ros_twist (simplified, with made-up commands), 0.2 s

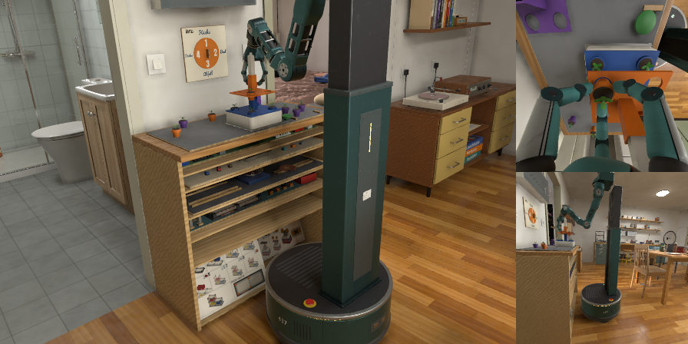R 475 -34 1001, -1 9 -100, -87 50 5, 33, tips 0 -24 152, 24 14 152, -20 12 152. Base. Camera -976 1150 1307, 72 -59 -37, -65 -76 -4

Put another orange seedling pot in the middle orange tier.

twist: {linear: {x: 0.000, y: 0.000, z: -0.041}, angular: {x: 0.00, y: 0.00, z: 0.00}}
gripper: {position: 0.018}
thumb: {thumb_x: 0.000, thumb_y: 0.000, thumb_z: 0.000}
index: {index_x: 0.000, index_y: 0.000, index_z: -0.005}
middle: {middle_x: 0.000, middle_y: 0.000, middle_z: 0.000}
cmd_vel: {linear: {x: 0.000, y: 0.000}, angular: {z: 0.00}}
